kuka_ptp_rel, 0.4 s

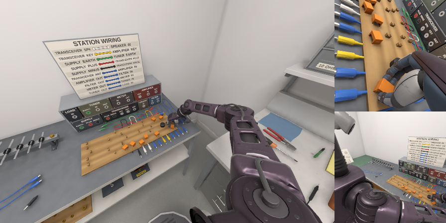R joints 68 56 -91 66 122 -44 -64, 542 -302 878, 0 0 -100, 60 80 0, 19, tips 13 23 105, 20 54 105, 5 54 105, -8 34 55, -18 33 49. Torso joints 725. Base. Head -28 42. Camera 125 -42 1452, 65 -35 -67, -47 -88 0

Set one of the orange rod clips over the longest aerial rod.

PTP_REL {A1 1.22, A2 0.84, A3 -0.22, A4 1.55, A5 -0.88, A6 -0.47, A7 1.61}
GRIP(2.8)
SET_index({index_x -0.1, index_y -2.1, index_z 0.3})
SET_middle({middle_x 0.8, middle_y -2.0, middle_z -0.7})
SET_ring({ring_x 0.0, ring_y 0.0, ring_z -1.2})
SET_little({little_x 1.1, little_y 0.0, little_z -1.7})
